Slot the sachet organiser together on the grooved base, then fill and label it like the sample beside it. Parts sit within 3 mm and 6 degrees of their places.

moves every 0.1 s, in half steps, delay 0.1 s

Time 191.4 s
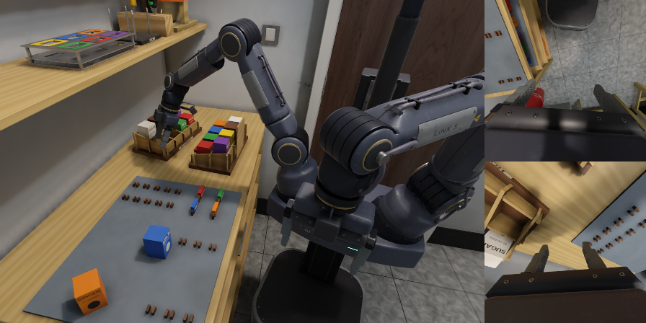C535 R425636465468593480554500416063e499537444 L536602325500600500590500456110e608534354

R482498383498460501500
R482498383500460500500
R484500382500460500500
R485500384500460500500
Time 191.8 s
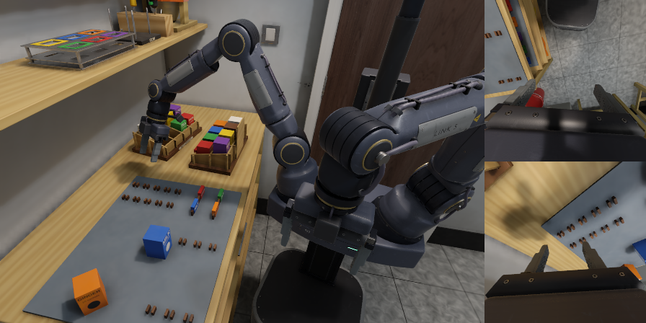C535 R420637437477593471579500438063e498537442 L536602325500600500590500456110e608534354

R487498383498460501500
R488498381498458501500
R489498385500460500500
R491500382500460500500
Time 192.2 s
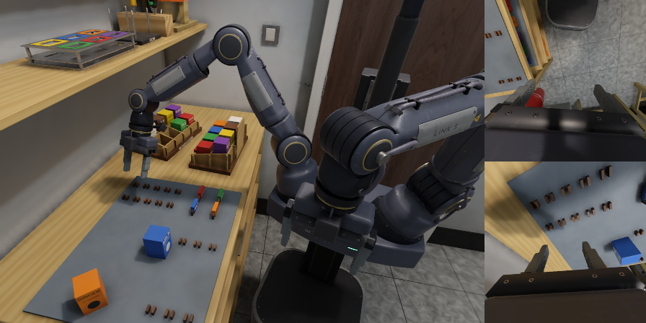C535 R418637416485593466592500461063e493540438 L536602325500600500590500456110e608533354

R492500382500460500500
R494498381498460501500
R495498383498460501500
R497498383500460500500
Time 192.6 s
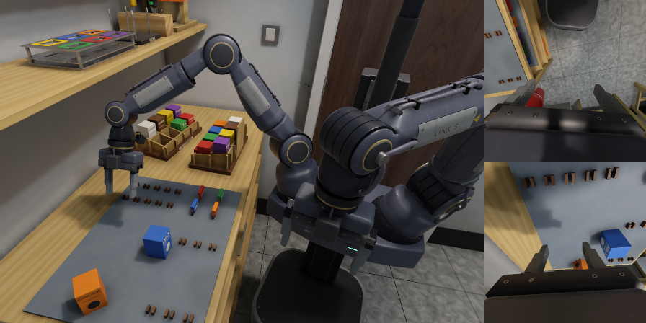C535 R416637391496593462599500489063e485545431 L536602325500600500590500456110e608533354

R499498384501460502500
R503498383499460502500
R506500386498460501500
R508500384500460500500
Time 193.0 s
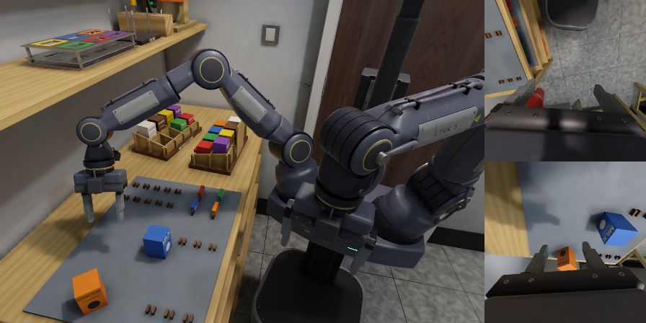C535 R416637366507593463598500518063e478554420 L536602325500600500590500456110e608533354

R510500385500460500500
R512498387500462500500
R512500399498466501500
R514502413498470501500
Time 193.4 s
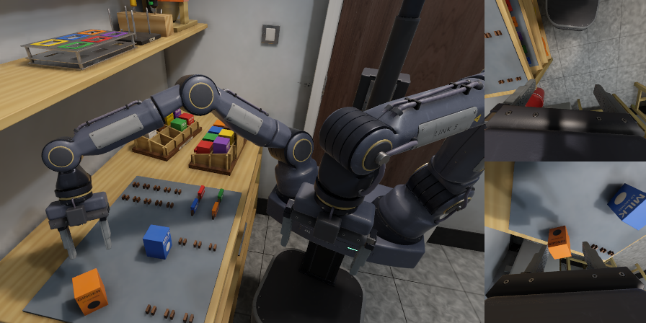C535 R418638343517593466590499544063e472566405 L536602324500600500590500456110e608533355

R511512441501478502500
R507518465501488502500
R505514486
hold
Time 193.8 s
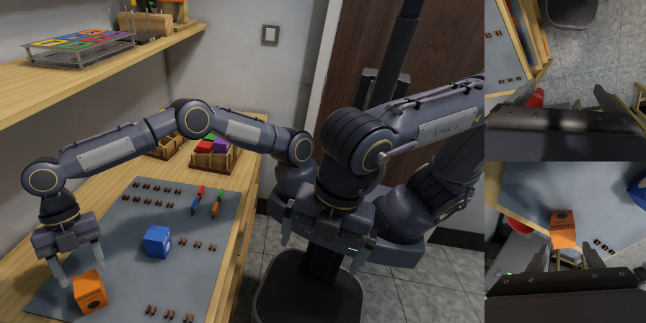C535 R419641334520593469584500554063e471574398 L536602325500600500590500456110e608533355

R502498501498500501500
R502496501
hold
R502500501500500500500
R501518502
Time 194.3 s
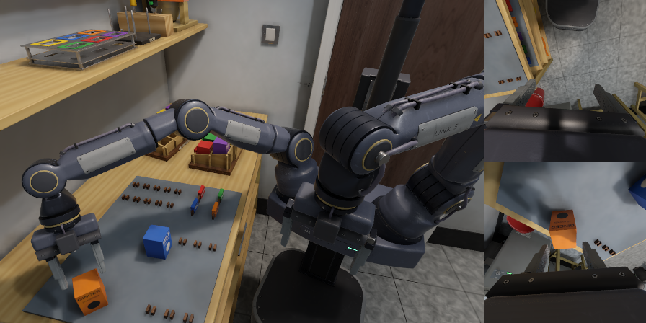C535 R419641334520593468584500554063e471574398 L536602325500600500590500456110e608533355

R499536502
R501544502
R502534501
R502518501
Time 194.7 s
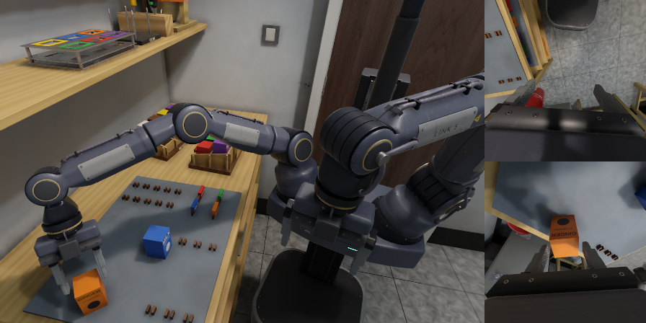C535 R419649334520593468584500554063e469577398 L536602325500600500590500456110e608533355

hold
hold
R502498501500500500496
hold
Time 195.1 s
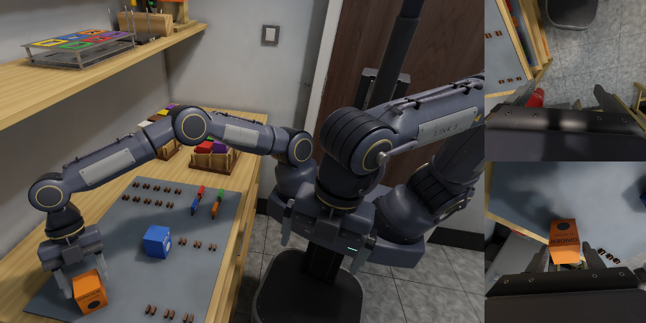C535 R419650334520593468584500554063e469578398 L536602325500600500590500456110e608533355

hold
R502498501500500500496
hold
R504498501500500500496
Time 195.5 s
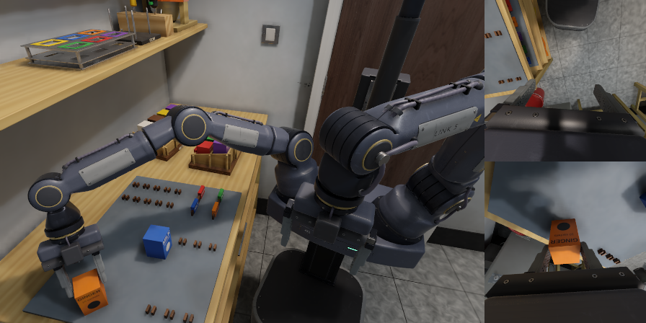C535 R419650334520593468584500554055e469578398 L536602325500600500590500456110e608533355

hold
R502498501501500502496
R502498501
hold
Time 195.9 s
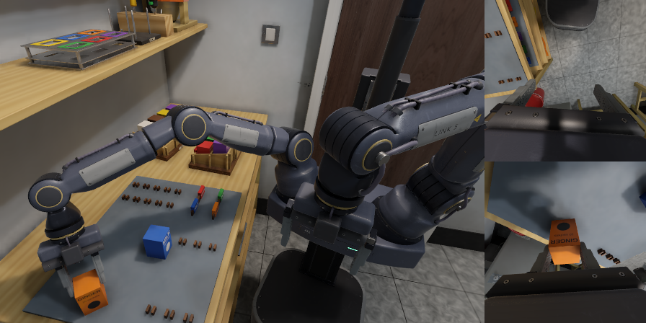C535 R419650334520593468584500554049e469578398 L536602325500600500590500456110e608533355

R502498501500500500496
hold
hold
hold
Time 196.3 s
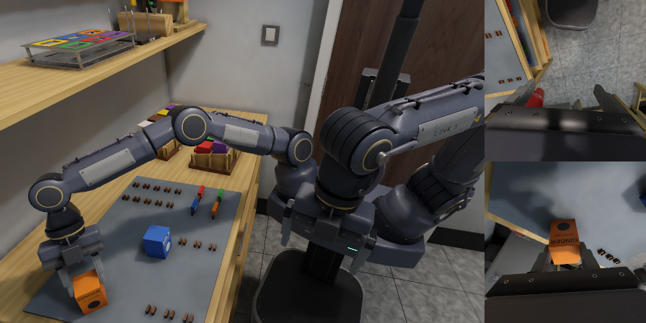C535 R419650334520593468584500554049e469578398 L536602325500600500590500456110e608533355

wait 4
R502472501
R501448502
R491438511500506500500
R480452524500514500500
R460470544500524500500
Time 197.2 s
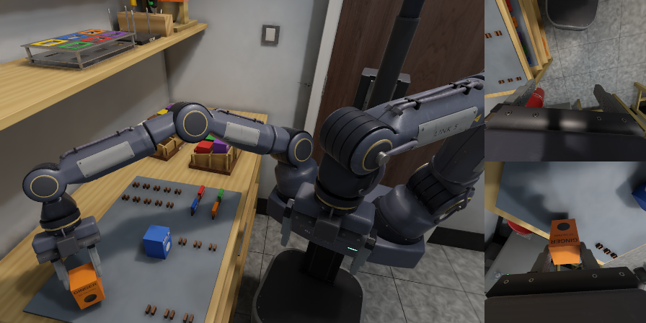C535 R417641336519593468586500551049e470575399 L536602325500600500590500456110e608533355

R446486560498534501500
R439494573498538501500
R441494580500540500500
R446494583501540502500
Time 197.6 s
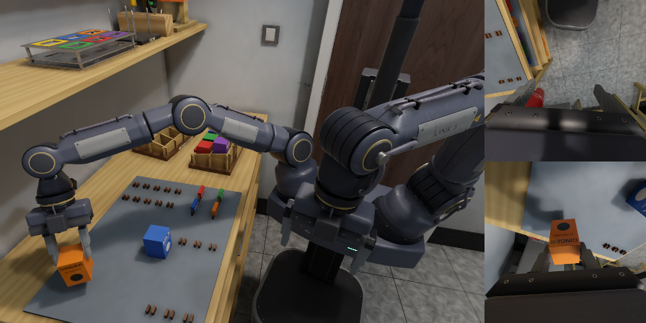C535 R406639348511593464595500530049e468573407 L536602325500600500590500456110e608533355

R451494586501542502500e499480535
R460494590500542500500
R467492592500540500500
R475492598500540500500
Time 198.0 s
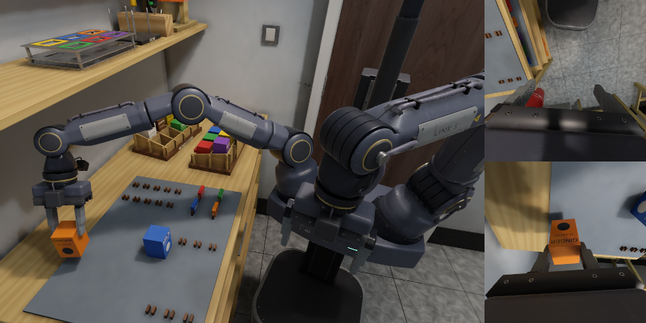C535 R395638366500593462600500500049e468568416 L536602325500600500590500456110e608533354

R482494600502540499500
R490494598502540499500
R496494601501542502500
R503492603501542502500
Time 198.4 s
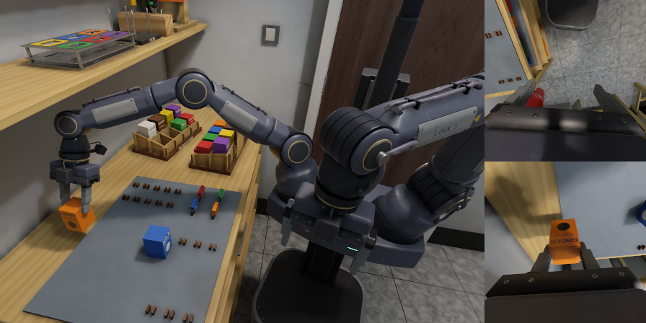C535 R391638387489593464596500471049e472560425 L536602325500600500590500456110e608533354

R511492601500540500500
R517492599500540500500
R521492598500540500500
R525488599502540499500
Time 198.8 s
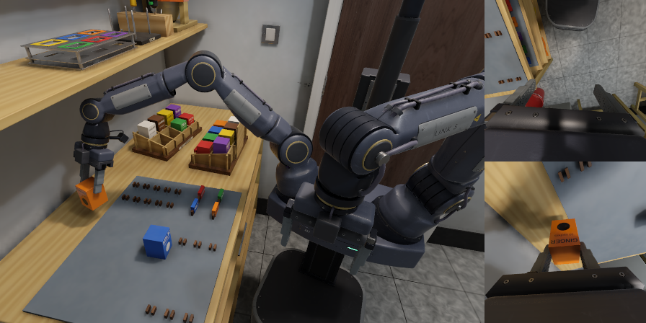C535 R393637407478593469583501444049e479551432 L536602325500600500590500456110e608533354

R529486598500540500500
R533484597500540500500
R535484596500540500500
R537484596500540500500
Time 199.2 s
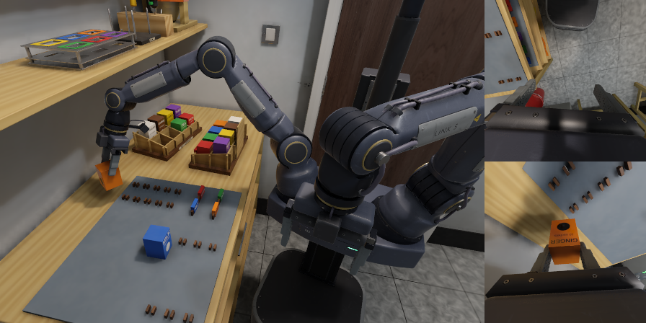C535 R399634428471593477563500423049e487544437 L536602325500600500590500456110e608533354

R537484596500542500500
R536482594500540500500
R539482595502540499500
R539482597502540499500
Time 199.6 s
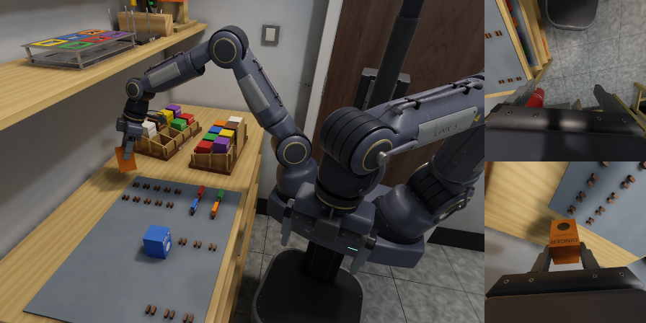C535 R405631447465593486538500407049e494539440 L536602325500600500590500456110e608533354

R539482595500540500500
R535482596500540500500
R533482599500542500500
R531482599500542500500
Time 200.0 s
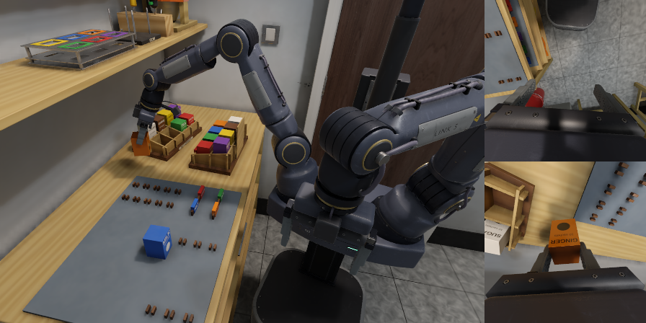C535 R412628467463593497510501400049e498537441 L536602325500600500590500456110e608533354

R529482600500542500500
R525488599500540500500
R523494597500538500500
R516504583500532500500
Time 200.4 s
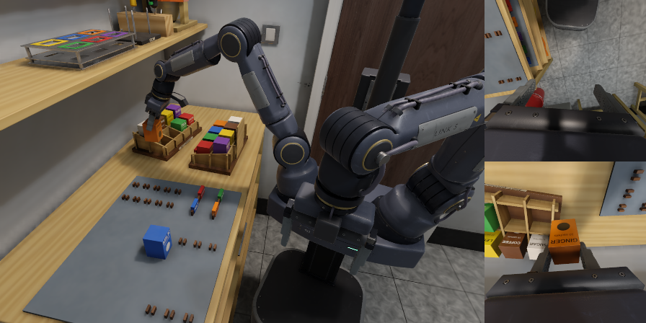C535 R418625488464593508480500402049e497538443 L536602325500600500590500456110e608533354

R509512562500526500500
R506522538502516499500
R505530517
R504520505
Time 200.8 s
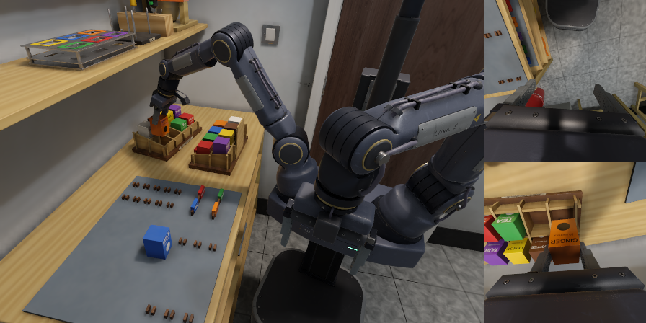C535 R419629499466593514465501406049e492541445 L536602325500600500590500456110e608533354

R502506501
hold
hold
R499516498499502502500
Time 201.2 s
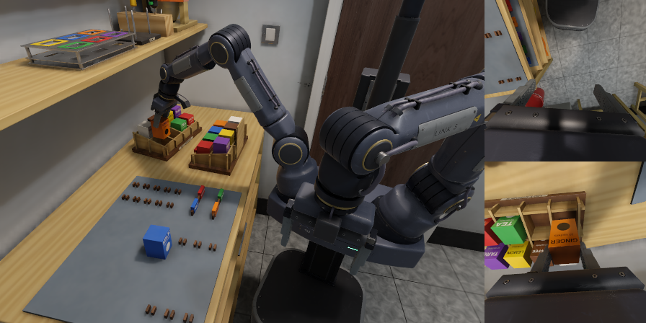C535 R419631500466593514465501406049e492542445 L536602325500600500590500456110e608533354

R499534496
R501550496499500502500
R502552499
R504548501
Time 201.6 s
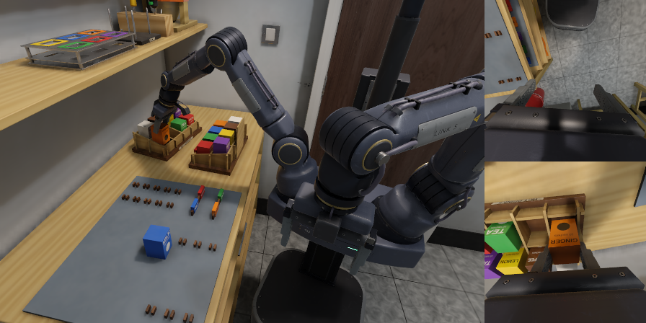C535 R419640499464592513464500407049e489545446 L536602325500600500590500456110e608533354

R502536501
R502524501
R502518501
R502510499
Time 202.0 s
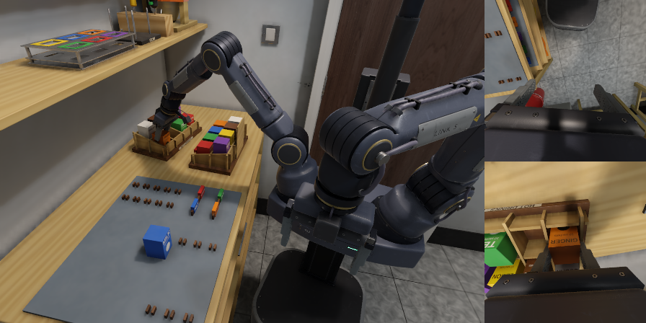C535 R419647499464592513464500407049e486547447 L536602325500600500590500456110e608533354

hold
hold
R502498501500500500510
R502498501500500500507
hold
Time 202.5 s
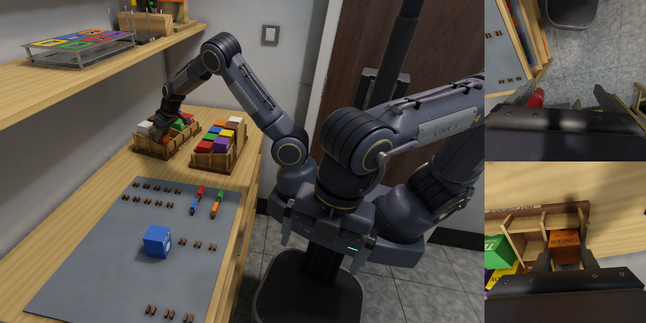C535 R419647499464593513464500407054e486547447 L536602325500600500590500456110e608533354

hold
R502484499
R502460499
R502444493
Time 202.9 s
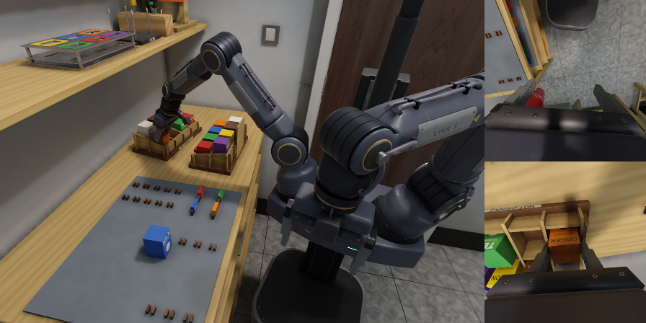C535 R418642499464592514464500407056e487546447 L536602325500600500590500456110e608533354

R500446479
R496460454500498500507
R491480424500496500500
R492496403500496500500
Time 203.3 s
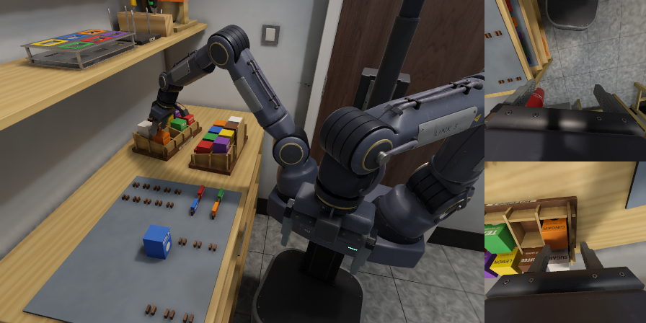C535 R417636487464592513466500406056e492541442 L536602325500600500590500456110e608533354

R494500388500496500500
R498500387500496500500
R500500380498494501500
R504500385498494501500
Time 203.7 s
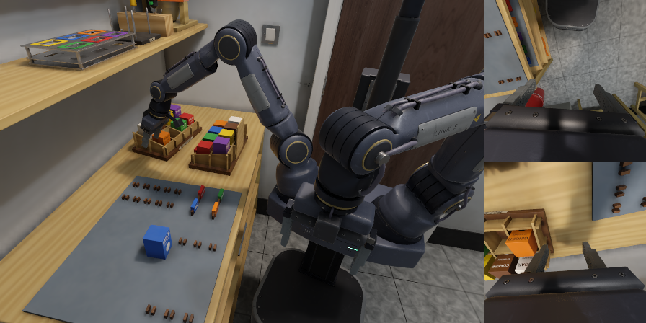C535 R416636463463592511469500405063e498537436 L536602325500600500590500456110e608533354

R508500386500494500500
R512500385500496500500
R516498384500496500500
R520498385500496500500
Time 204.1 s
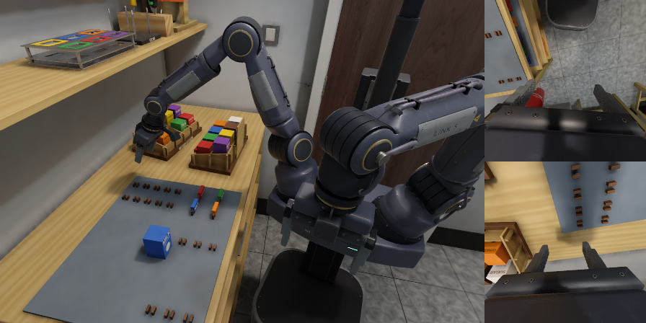C535 R419637439463592511473500404063e502534431 L536602325500600500590500456110e608533354

R526500385500494500500
R529502388498494499500
R533500387498496499500
R538500388500496500500
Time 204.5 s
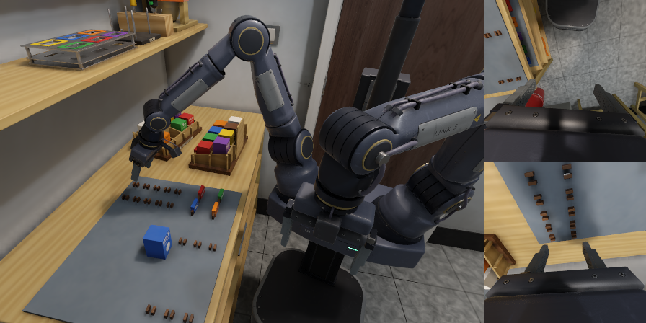C535 R424637418463593509476500403063e505533426 L536602325500600500590500456110e608533354

R541500391501494502500
R547500392500494500500
R549498393500496500500
R552500396498496501500e518498452
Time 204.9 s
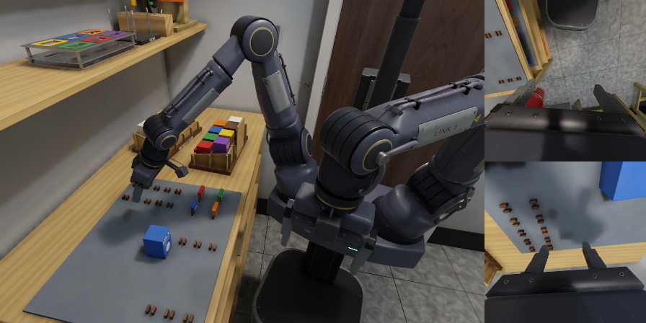C535 R433637395463592508479500402063e508532418 L536602325500600500590500456110e608533354

R555500400498494501500
R555502406
R551502415500496500500
R541508437499496498500
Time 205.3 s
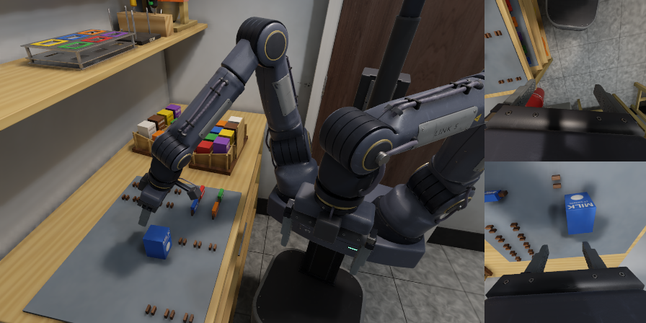C535 R444638376462592507482500402063e512532409 L536602324500600500590500456110e608533354

R529516461
R516518481
R507510494
hold
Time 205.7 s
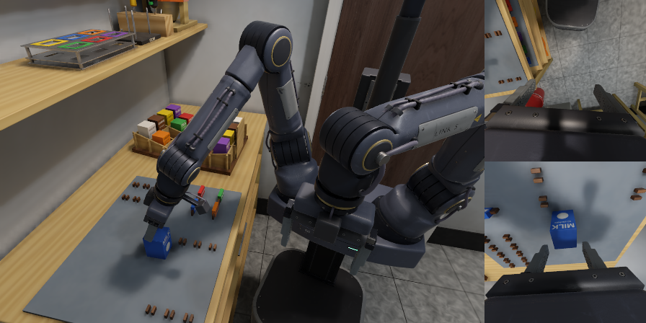C535 R447641370463593506483500401063e513533404 L536602325500600500590500456110e608533354

hold
hold
R502518501
R505536503500498500500
R505542503
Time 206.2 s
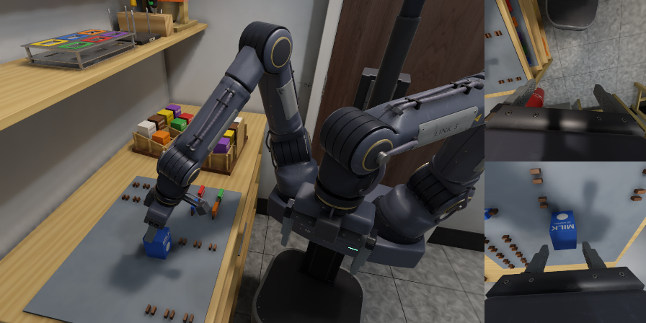C535 R447644370463593506484500401063e512534401 L536602325500600500590500456110e608533354

R502534501
R502518501
hold
R502498501
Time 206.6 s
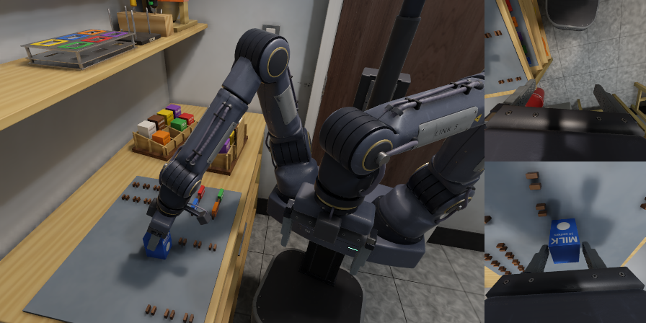C535 R448650370463593506484500401063e511536398 L536602324500600500590500456110e608533354

R502498499500500500496
hold
R501500502
hold
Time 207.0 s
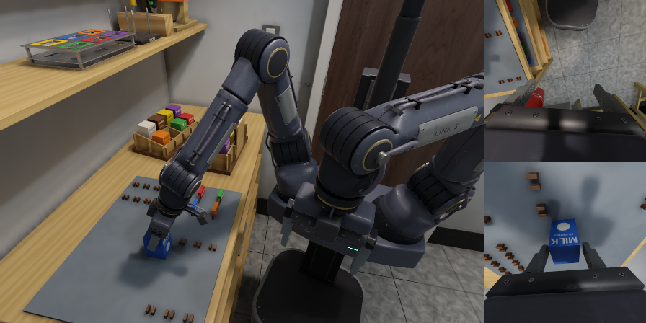C535 R448650370463593506484500401063e511536398 L536602325500600500590500456110e608533354

hold
R502498499501500502496
hold
R504498501500500500496
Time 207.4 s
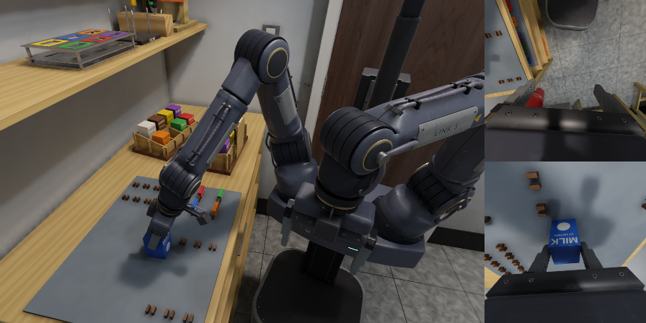C535 R447650370462592506484500401055e511536397 L536602325500600500590500456110e608533354

hold
R502498501500500500496
hold
R501498502500500500496
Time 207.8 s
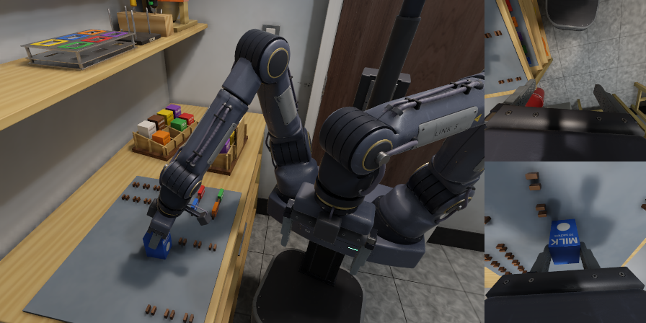C535 R448650370463593506484500401049e511536398 L536602325500600500590500456110e608533354

hold
R502498501500500500496
hold
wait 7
R502476501
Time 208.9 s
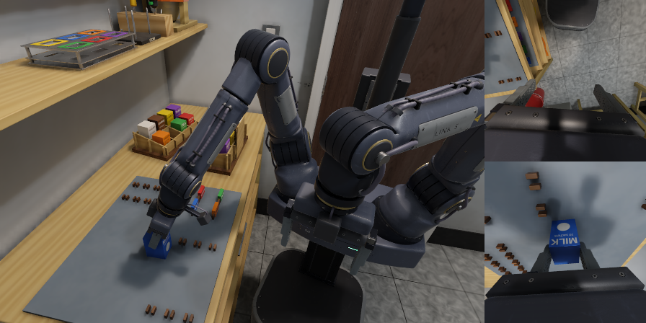C535 R448650370463593506484500401049e511536398 L536602325500600500590500456110e608533354

R501454504
R497442513
R493450527500502500500
R485464550501504502500
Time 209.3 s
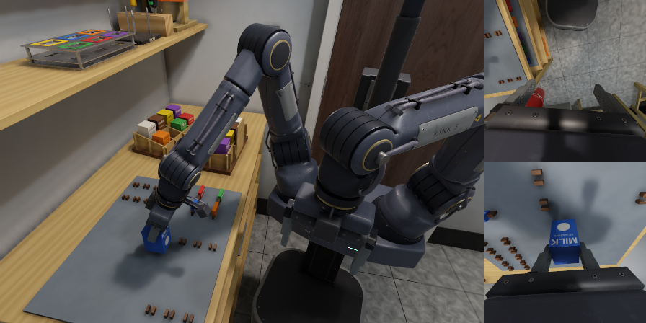C535 R447642372463593506484500401049e513532406 L536602325500600500590500456110e608533354

R476478573501506502500
R471488591500506500500
R470492595500506500500
R474494586500506500500
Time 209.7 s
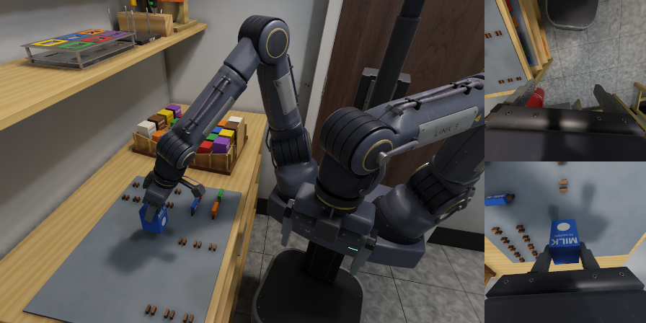C535 R441638388463593507481500402049e511530417 L536602325500600500590500456110e608533354

R478496570
R485506550501504502500
R493514529
R499512513
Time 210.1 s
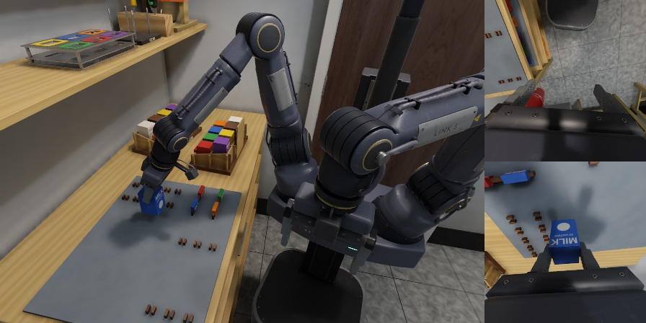C535 R437639400463592508478500403049e510531421 L536602325500600500590500456110e608533354

hold
hold
hold
B497499500
B487497500
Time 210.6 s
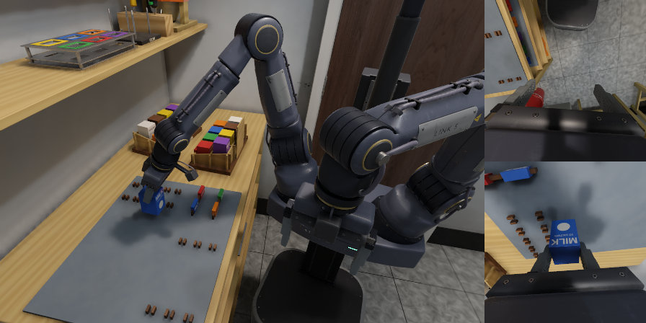C535 R437640401463592509477500403049e509531421 L536602325500600500590500456110e608533355

B473493500
B460489501
B450486501
B441484501
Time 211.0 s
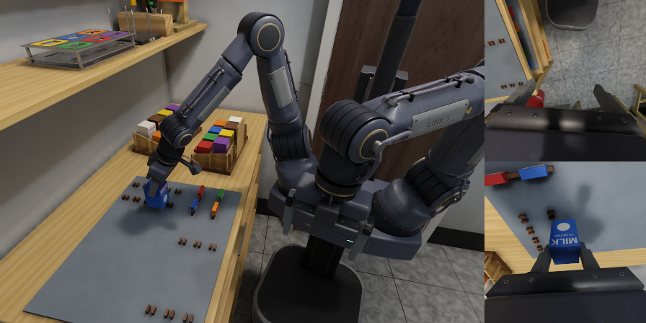C535 R440640416463592509478500403049e513531436 L540602340500600500590500456110e612533370

B439483501
B439483501
B443485501
B452487500
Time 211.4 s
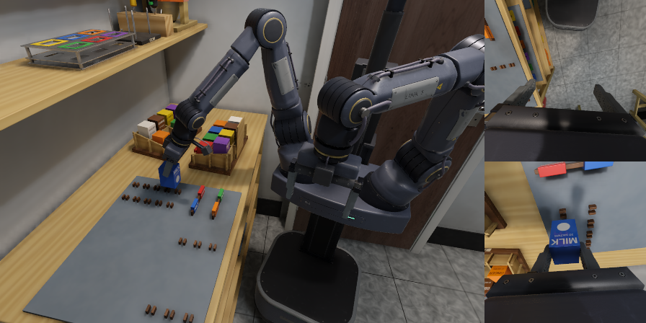C535 R444640439463592508478500402049e517531461 L544602363500600500590500456110e616533395

B462490500
B476493500
hold
hold
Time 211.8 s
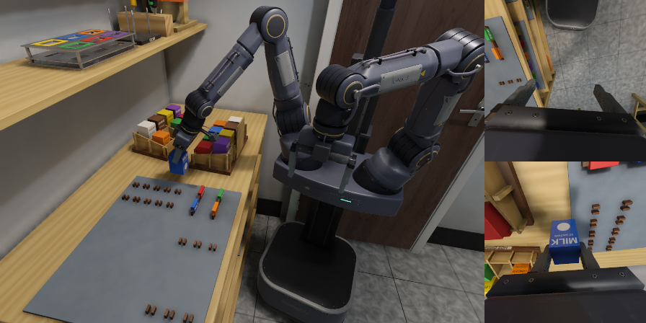C535 R447640453462592508478500402049e519531472 L547602377500600500590500456110e618533407

hold
hold
hold
hold
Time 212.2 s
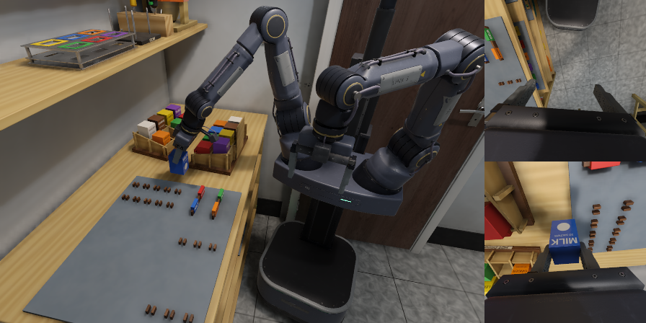C535 R447640452463592509478500402049e519531472 L547602376500600500590500456110e618533406

hold
hold
R501472510
R496446522500502500500
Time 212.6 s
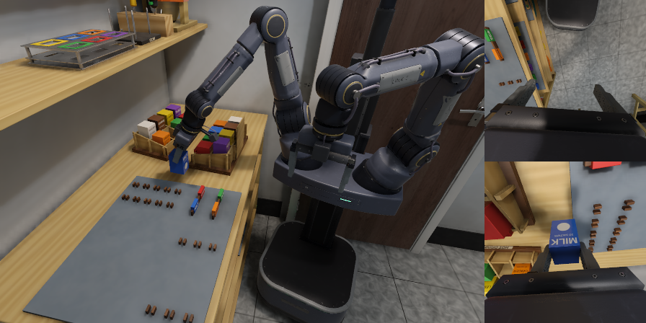C535 R447640453463592509478500402049e520530474 L547602376500600500590500456110e618533406

R486422539
R475412552500504500500
R471410560500504500500
R469424560500504500500
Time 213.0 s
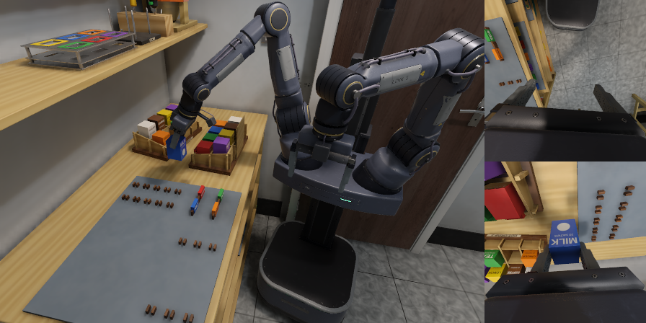C535 R443624461463593509476500403049e524529490 L547602376500600500590500456110e618533407

R460456567501506502500
R452490575501506502500
R447514587502506499500
R446522598500506500500
